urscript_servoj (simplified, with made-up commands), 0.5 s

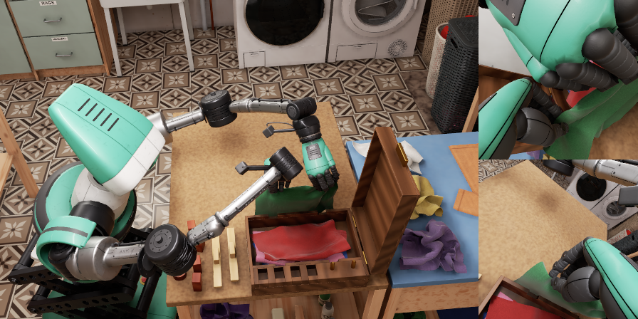R joints 134 8 -81 49 130 -93 -52, 592 48 153, -4 -2 -100, -24 97 -1, 0, tips 14 46 123, 22 56 125, 3 47 124, -12 47 122, -28 49 110. L joints 129 25 -75 57 103 -77 -46, 723 83 150, 30 7 -95, -24 97 -1, 0, tips 14 -37 125, 19 -50 125, 4 -49 126, -12 -47 122, -27 -49 109. Torso joints 57. Base. Camera 716 -871 1171, -16 70 -70, 98 18 -4
right: servoj([2.3438, 0.1444, -1.4138, 0.8575, 2.2658, -1.6201, -0.9084])
right: rq_move(255)
right: set_thumb([0.014, 0.046, 0.123])
right: set_index([0.022, 0.056, 0.125])
right: set_middle([0.003, 0.047, 0.124])
right: set_ring([-0.012, 0.047, 0.122])
right: set_little([-0.028, 0.049, 0.110])
left: servoj([2.2549, 0.4325, -1.3026, 0.9985, 1.8032, -1.3383, -0.8086])
left: rq_move(255)
left: set_thumb([0.014, -0.037, 0.125])
left: set_index([0.019, -0.050, 0.125])
left: set_middle([0.004, -0.049, 0.126])
left: set_ring([-0.012, -0.047, 0.122])
left: set_little([-0.027, -0.049, 0.109])
set_torso([0.057])
set_base([0.000, 0.000, 0.0000])

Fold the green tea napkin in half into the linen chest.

right: servoj([2.3529, 0.2018, -1.4790, 0.9021, 2.2928, -1.6184, -0.9406])
right: set_thumb([0.017, 0.057, 0.118])
right: set_index([0.021, 0.046, 0.122])
right: set_middle([0.004, 0.045, 0.123])
left: servoj([2.2297, 0.4010, -1.3089, 0.9973, 1.8003, -1.2777, -0.8005])
left: set_thumb([0.017, -0.057, 0.118])
left: set_index([0.019, -0.039, 0.121])
left: set_middle([0.004, -0.042, 0.123])
left: set_ring([-0.012, -0.048, 0.122])
set_torso([0.056])
set_base([0.000, 0.000, 0.0002])
